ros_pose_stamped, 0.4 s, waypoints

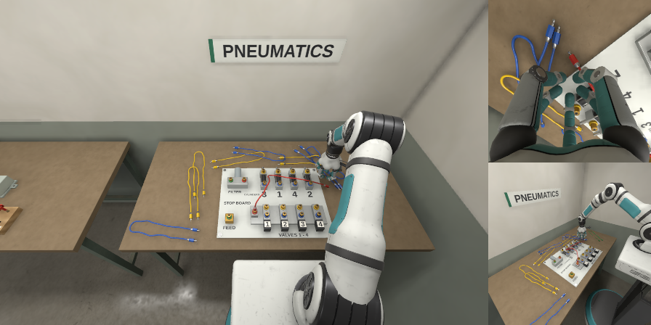R 642 -236 91, -1 -12 -99, 9 99 -12, 27, tips 0 -22 145, 21 -7 144, 12 17 145, -13 18 145, -20 -7 145. Base. Camera 21 185 933, 64 0 -77, 0 -100 0
pose: {position: {x: 0.6415, y: -0.2363, z: 0.0914}, orientation: {x: -0.045, y: -0.997, z: 0.061, w: 0.004}}
gripper: {position: 0.0273}
thumb: {thumb_x: 0.0000, thumb_y: -0.0223, thumb_z: 0.1449}
index: {index_x: 0.0206, index_y: -0.0067, index_z: 0.1444}
middle: {middle_x: 0.0117, middle_y: 0.0165, middle_z: 0.1447}
ring: {ring_x: -0.0132, ring_y: 0.0181, ring_z: 0.1447}
little: {little_x: -0.0199, little_y: -0.0066, little_z: 0.1445}
base: {forward: 0.0000, left: 0.0000, turn_left: 0.000}

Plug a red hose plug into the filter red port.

pose: {position: {x: 0.6416, y: -0.2366, z: 0.0918}, orientation: {x: -0.041, y: -0.997, z: 0.060, w: 0.004}}
gripper: {position: 0.0298}
thumb: {thumb_x: 0.0000, thumb_y: -0.0246, thumb_z: 0.1469}
index: {index_x: 0.0230, index_y: -0.0073, index_z: 0.1468}
middle: {middle_x: 0.0147, middle_y: 0.0202, middle_z: 0.1469}
ring: {ring_x: -0.0146, ring_y: 0.0201, ring_z: 0.1471}
little: {little_x: -0.0235, little_y: -0.0074, little_z: 0.1469}
base: {forward: -0.0001, left: 0.0000, turn_left: 0.000}
